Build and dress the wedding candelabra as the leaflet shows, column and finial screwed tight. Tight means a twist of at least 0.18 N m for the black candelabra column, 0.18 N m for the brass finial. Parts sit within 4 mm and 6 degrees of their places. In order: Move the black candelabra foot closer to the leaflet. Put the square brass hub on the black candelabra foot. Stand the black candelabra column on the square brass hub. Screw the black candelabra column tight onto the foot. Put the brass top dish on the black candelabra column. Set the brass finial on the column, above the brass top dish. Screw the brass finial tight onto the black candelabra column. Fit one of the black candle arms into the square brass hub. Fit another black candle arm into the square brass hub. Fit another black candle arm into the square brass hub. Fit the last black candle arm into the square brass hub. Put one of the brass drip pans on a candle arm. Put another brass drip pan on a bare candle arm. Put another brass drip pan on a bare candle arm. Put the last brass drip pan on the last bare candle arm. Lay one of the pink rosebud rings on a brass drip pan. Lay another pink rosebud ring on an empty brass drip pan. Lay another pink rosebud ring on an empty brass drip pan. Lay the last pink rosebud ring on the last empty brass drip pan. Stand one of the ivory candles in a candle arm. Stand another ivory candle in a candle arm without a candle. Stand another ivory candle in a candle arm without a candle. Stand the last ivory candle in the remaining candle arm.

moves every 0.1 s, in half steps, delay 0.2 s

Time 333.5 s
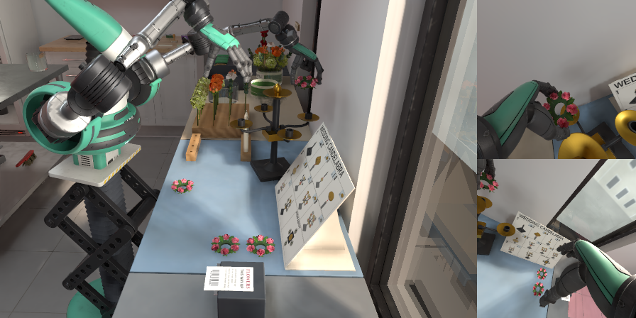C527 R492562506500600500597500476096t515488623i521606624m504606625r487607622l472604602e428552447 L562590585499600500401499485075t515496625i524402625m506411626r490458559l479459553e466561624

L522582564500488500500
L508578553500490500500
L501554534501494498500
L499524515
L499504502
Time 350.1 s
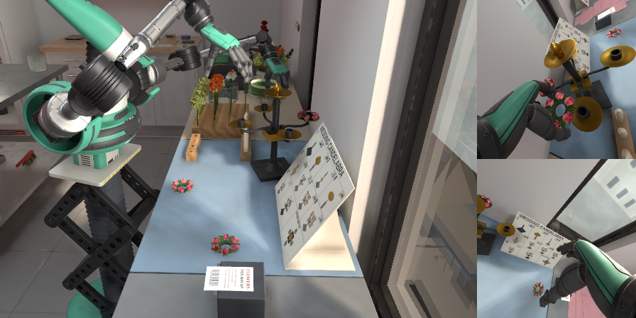C527 R492562506500600500597500476096t515488623i521606624m504606625r487607622l472604602e428552447 L537611618501600495448504586075t516497624i524408625m506407626r490458559l478459554e448585655

hold
hold
L480504499498500495500
L459510498497500487500
L438516499495500484500
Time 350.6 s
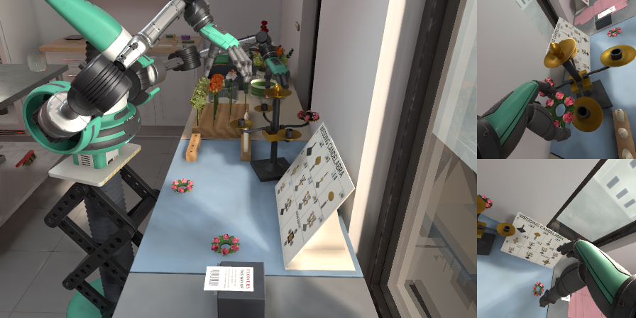C527 R492562506500600500597500476096t515488623i521606624m504606625r487607622l472604602e427552447 L537611618502600496448504585075t516497624i524408625m506407626r490458559l478459554e447585655

L434518499495500484500t499494501
L457524497495500487500
L486528493
L504524493
L509516495
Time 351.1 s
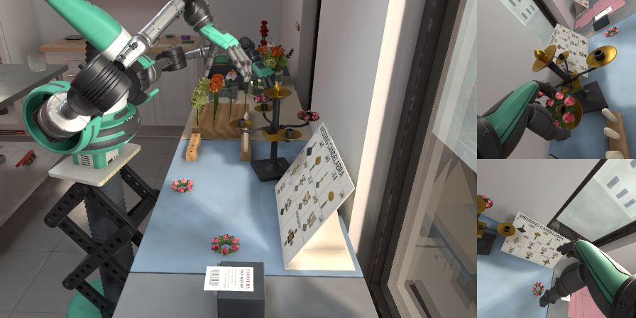C527 R491562507500600500597500476096t515488623i521606624m504606625r487607622l472604602e427552447 L525616616515599492450514585075t515497625i524408625m506407626r490458559l478459554e430588664

L508510497
L505506498502500505500
L504506500505500516500
L507504499506500523500
L505504498505500518500
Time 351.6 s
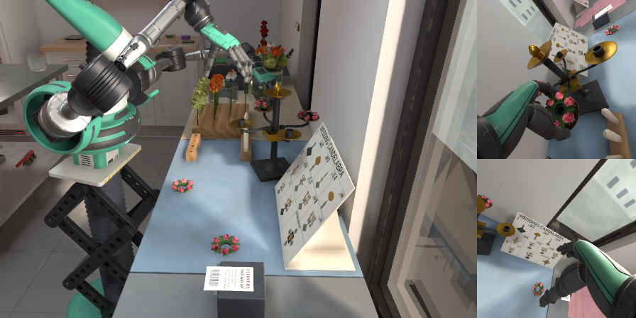C527 R492562506500600500597500476096t515488623i521606624m504606625r487607622l472604602e428552447 L526620616512599493449512585075t515497625i524408625m506407626r490458559l478459554e433588663

hold
hold
Lt501494500
hold
L501498498
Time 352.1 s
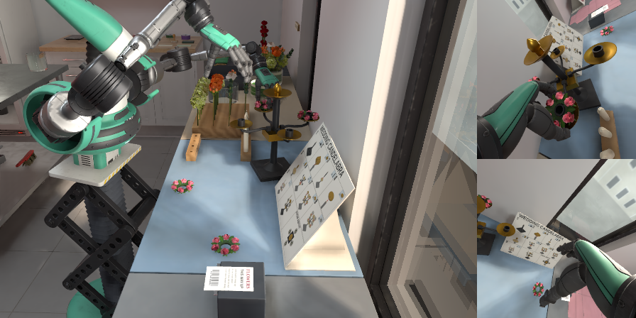C527 R492562506500600500597500476096t515488623i521606624m504606625r487607622l472604602e428552447 L527621616502600496448505586075t515497625i524408625m506407626r490458559l478459554e437588661

L501500498
L500506500
L497514501
L497516501
L498514499
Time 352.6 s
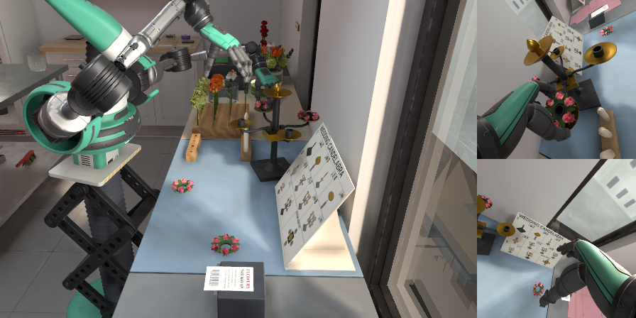C527 R492562506500600500597500476096t515488623i521606624m504606625r487607622l472604602e427552447 L527622615502600496448505586075t515497625i524408625m506407626r490458559l478459554e437588661

L500508500
L500504500
hold
hold
Lt501497500i499502500m500501500
Lt500499500i500500501m500500501
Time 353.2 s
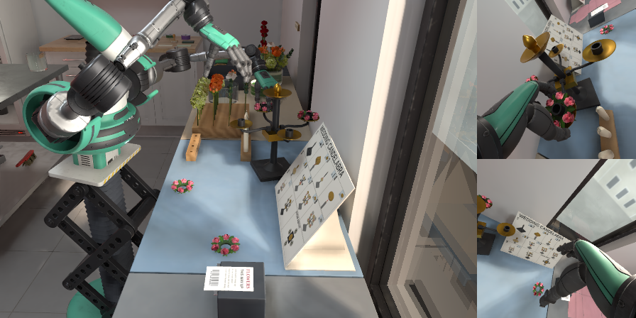C527 R492562506500600500597500476096t515488623i521606624m504606625r487607622l472604602e427552447 L527624616502600495448505586075t515497624i524408625m506407625r490458559l478459554e436588661

Lt500501500i500499500m500499500
Lt500502500i500498500m500498500
Lt500503500i500498499m500497499
Lt500503500i500497500m500497500
Lt500508500i500492500m500491500r500500502l500500502
Lt500509499i499494501m500490500r500502503l500501504
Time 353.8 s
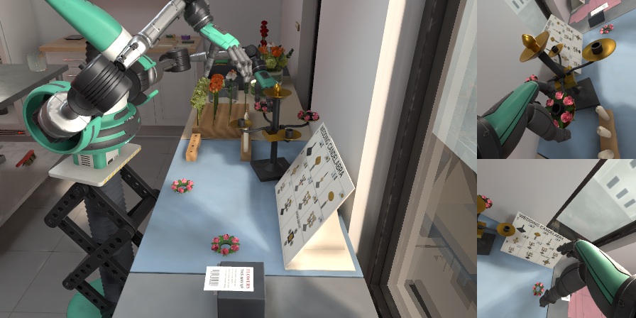C527 R492562506500600500597500476096t515488623i521606624m504606625r487607622l472604602e427552447 L527624616502600495448505586081t515501624i524405625m506404625r490458559l478459554e436588661

Lm500493500r500502504
Li500498500m500498500r500502503l501501503
Lm500501500r500500502
Lt500501500r500500502l500500501
Ll500500501
Lr500500502
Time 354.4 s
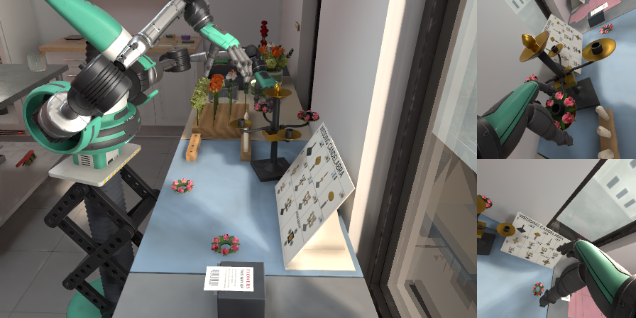C527 R492562506500600500597500476096t515488623i521606624m504606625r487607622l472604602e427552447 L527624616502600496448505586096t515510623i524396625m506396625r490460564l479461558e436588661

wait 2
L500482500
L494464499
L470448492
L442446483502498501500
L421454461
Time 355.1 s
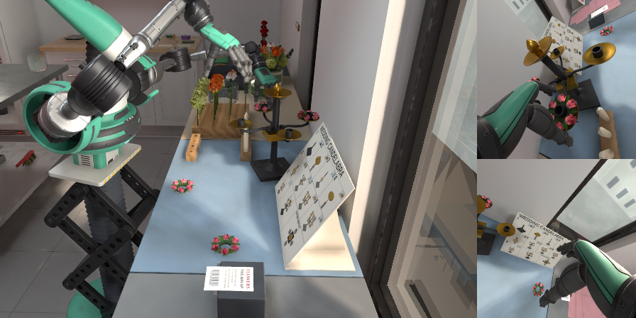C527 R492562506500600500597500476096t515488623i521606624m504606625r487607622l472604602e427552447 L525618615502600495448505585096t515510623i524396625m506396625r490460566l479461559e435588662

L416470439
L424488418
L435502406
L445514399499502502500
L453520397500504500500
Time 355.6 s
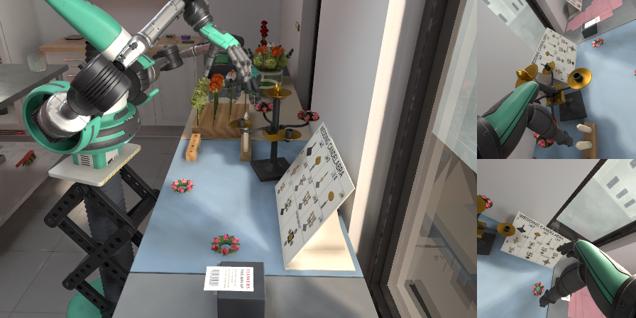C527 R491562506500600500597500476096t515488623i521606624m504606625r487607622l472604602e427552447 L507612601502600496448504585096t515510623i524396625m506396625r490460566l479461559e427587665

L461526394500506500500
L466528392500506500500
L471530392499506502500e561498476
L473532391499506502500e569492469
L479534392500508500500
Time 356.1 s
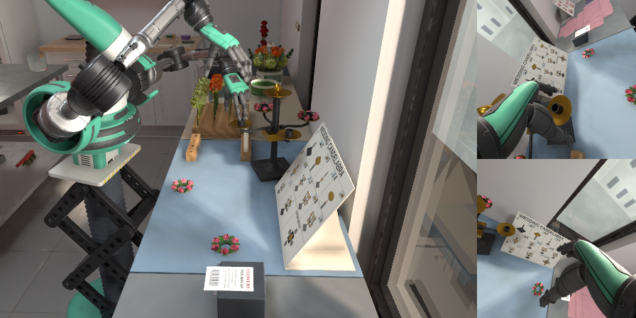C527 R492562506500600500597500476096t515488623i521606624m504606625r487607622l472604602e428552447 L496618573502600497451504587096t515510623i524396625m506396625r490460566l479461559e434588663

L481538393500508500500
L485538390498510499500
L487540391498510499500
L488540392498512499500
L492542394498512499500
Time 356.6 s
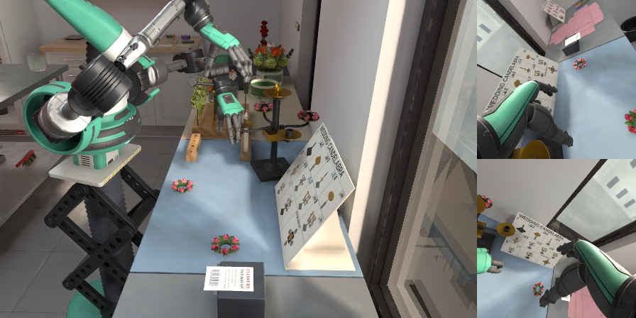C527 R492562506500600500597500476096t515488623i521606624m504606625r487607622l472604602e428552447 L491627545501600497458503591096t515510623i524396625m506396625r490460566l479461559e453587651

L495544393500514500500e564510411
L497544392500514500500e557510407
L499544393499514497500e548514403
L501546394499516497500e539522401
L503550394498518499500e531526400
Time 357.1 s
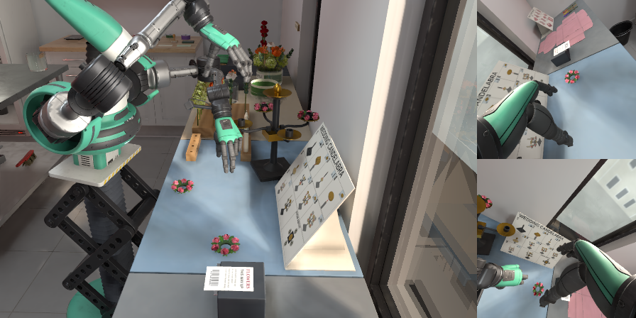C527 R492562506500600500597500476096t515488623i521606624m504606625r487607622l472604602e428552447 L489638517500600497469503595096t515510623i524396625m506396625r490460566l479461559e471589628

L505550395498518499500
L508550397498518499500
L510554398500520500500
L510558398500520500500
L513558402498520499500
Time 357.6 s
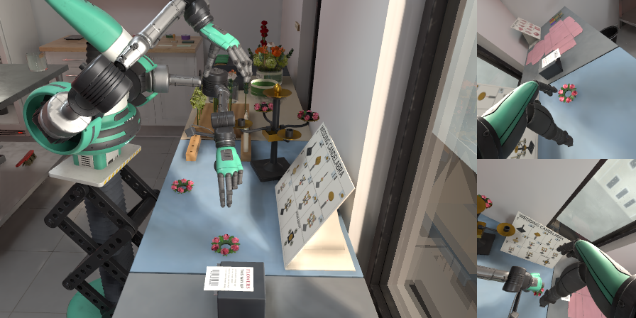C527 R492562506500600500597500476096t515488623i521606624m504606625r487607622l472604602e428552447 L490651490500600498485502599096t515510623i524396625m506396625r490460566l479461559e478596601

L513552415498520499500
L510544434498516499500
L507528463498510499500e483514454
L506512487
hold
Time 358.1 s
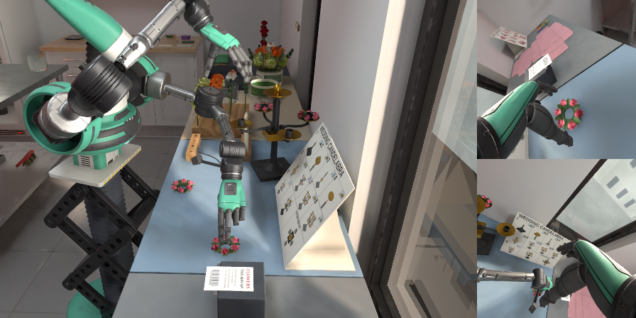C527 R492562506500600500597500476096t515488623i521606624m504606625r487607622l472604602e428552447 L492665468499600498502502600096t515510623i524396625m506396625r490460566l479461559e474606575

L501500503
hold
hold
hold
hold
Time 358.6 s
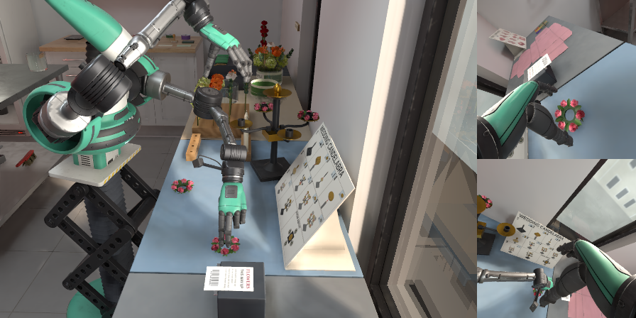C527 R492562506500600500597500476096t515488623i521606624m504606625r487607622l472604602e428552447 L492665468500600497502503600096t515510623i524396625m506396625r490460566l479461559e473606573

L500514500
L501530498
L499542497
L501542498
L500536500
L500526500
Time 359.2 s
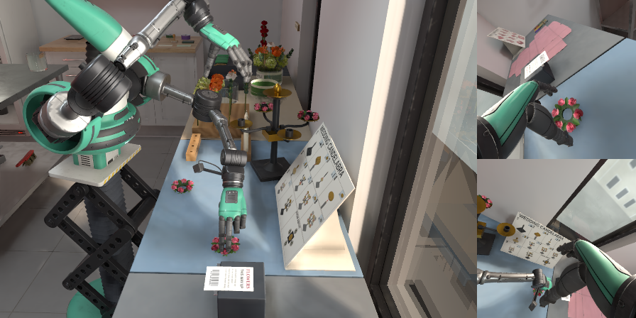C527 R492562506500600500597500476096t515488623i521606624m504606625r487607622l472604602e428552447 L493670467500600497502503600096t515510623i524396625m506396625r490460566l479461559e472609572

L500514500
L500504500
L500500500
hold
Lt500494501i500502500m500503500
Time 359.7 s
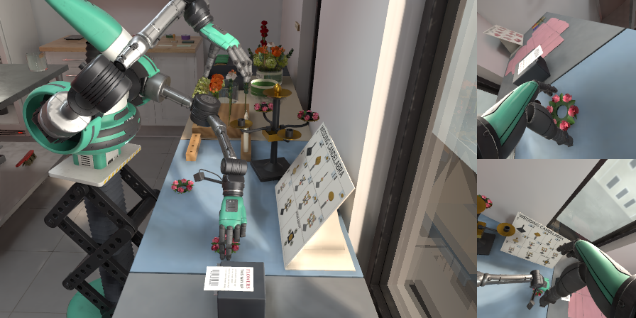C527 R492562506500600500597500476096t515488623i521606624m504606625r487607622l472604602e428552447 L492676467500600497503503600096t515510623i524396625m506396625r490460566l479461559e471612571

Lt500489501i500508500m500508500
Lt500486501i500512500m500512500
Lt500488500i500512500m500512500
Lt500496500i500503500m500512500
Lt500499500m500499500
Lt500493501i499504501m500499500r500499498l500500499
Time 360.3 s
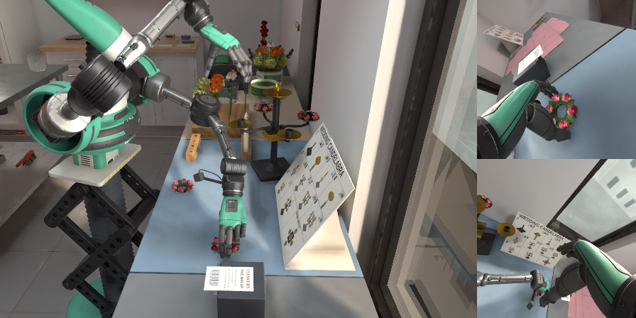C527 R492562506500600500597500476096t515488623i521606624m504606625r487607622l472604602e428552447 L493676467500600497503503600077t515499624i524406625m506409625r490460566l479461559e471612571

Lm500497500r500500497l501500497
Li499505501m500502500
Lt501494500i499506500r500500497
Lr500500497l500500498
hold
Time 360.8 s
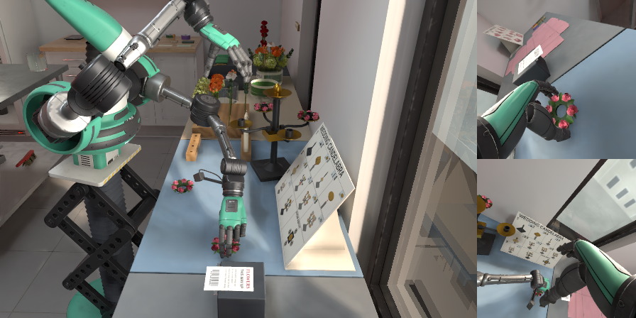C527 R492562506500600500597500476096t515488623i521606624m504606625r487607622l472604602e428552447 L493676467500600497503503600077t515498625i524405625m506408625r490460563l479461557e471612571

hold
L499484502m500501500r500499499l500499499
L500468504
L505448522500502500500e519472529
L508438542500504500500r499499499l500499499e525466550
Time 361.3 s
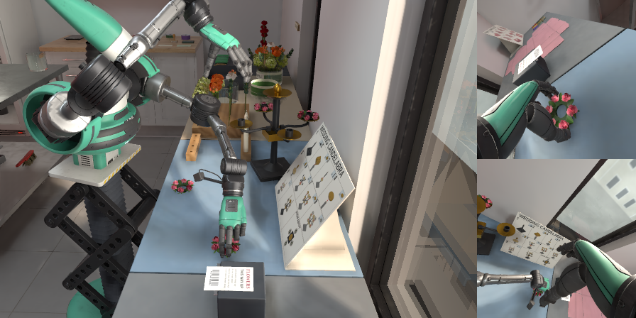C527 R492562506500600500597500476096t515488623i521606624m504606625r487607622l472604602e428552447 L492676467500600498502503600076t515499624i524406625m506410625r490460560l479460555e471612571

L514432567500506500500e526466569
L516428581500508500500e522468582
L519430589501508498500e517470588
L518434591500506500500e511472588
L519436594502506501500
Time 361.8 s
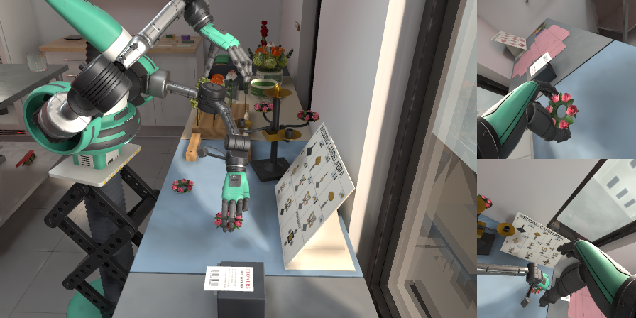C527 R492562506500600500597500476096t515488623i521606624m504606625r487607622l472604602e428552447 L496658482500600497507503600076t515499624i524406625m506410625r490459559l478459554e477603590

L519436594502508501500
L518438596502508501500
L520440596500508500500
L520442596500508500500e485478571
L520442596502508501500e482476569
